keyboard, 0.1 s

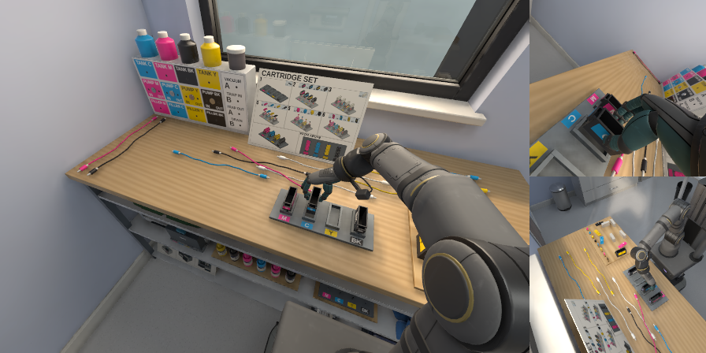R 145 473 377, 0 100 0, -93 0 36, 21, tips 13 22 105, 20 56 105, 6 55 106. Base. Camera 552, 0 72 70, 100 0 0

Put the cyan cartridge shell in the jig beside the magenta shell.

> x15
